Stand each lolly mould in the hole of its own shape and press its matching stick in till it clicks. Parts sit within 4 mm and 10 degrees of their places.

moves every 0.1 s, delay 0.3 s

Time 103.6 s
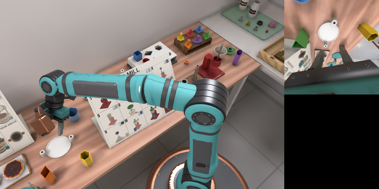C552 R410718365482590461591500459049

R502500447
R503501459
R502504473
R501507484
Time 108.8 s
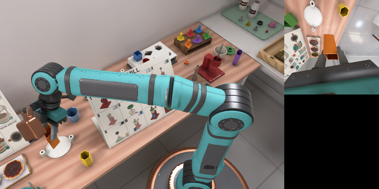C552 R421685349479590463586499449034

R536467551500510500500
R537470553500510500500
R538473554501511500500
R539476555501511500500
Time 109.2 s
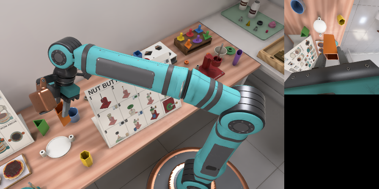C552 R432672365474590466579500439034

R539479555501511500500
R539482557501510500500
R539485557501511500500
R540488558501511499500
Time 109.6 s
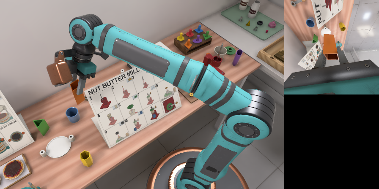C552 R444663384470590469571500429034

R540492558500511499500
R539495559500510499500
R539498559501510500500
R538500560501511500500
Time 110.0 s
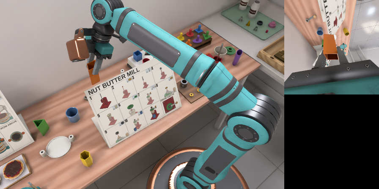C552 R457658403466590474561500421034

R539504559501511500500
R538507560500511499500
R537511560501511499500
R536513560501511499500
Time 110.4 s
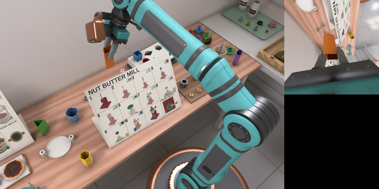C552 R470657424463590478551500414034

R536517559501511499500
R535521559500510499500
R533525558500510500500
R532528558501510500500
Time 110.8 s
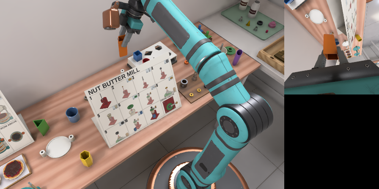C552 R482661444461590483540500408034

R530531557501511500500
R529534555501511499500
R526538554501511499500
R524541552501511499500
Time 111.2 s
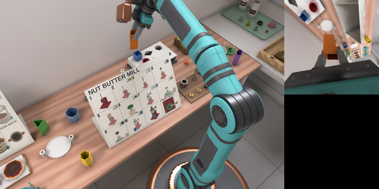C552 R493669464459590487529499404034

R522545551501510500500
R520547549500509500500
R517550547500507500500
R515551543500505500500
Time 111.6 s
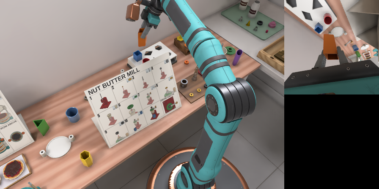C552 R502682482458591493516500401034

R511550538501503500500
R509547532501502499500
R506537524
R504529516
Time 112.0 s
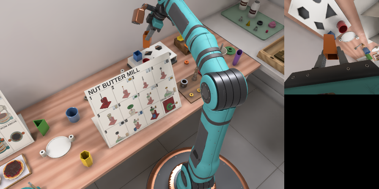C552 R507699498458590496508499400034

R502521508
R501516503
R500512500
R500508499
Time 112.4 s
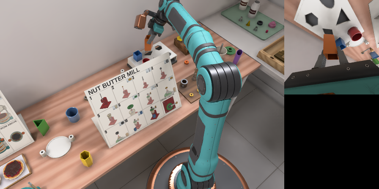C552 R509712507458591497507500400034

R500505498
hold
hold
hold
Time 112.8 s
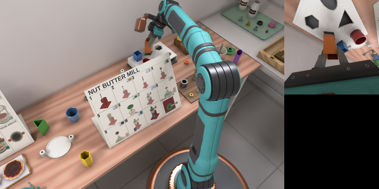C552 R509717507458591497507500400034

hold
hold
hold
R499498498
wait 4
R500505498500501501500
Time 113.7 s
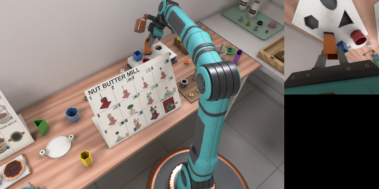C552 R509717507458591497507500400034

R499511498
R499517498
R500520499
R500522499501500500500
R500523499
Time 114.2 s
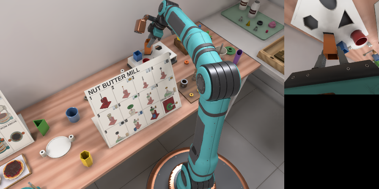C552 R509719507458591497506500400034

R500518498
R500513498
R500506499
R500502499
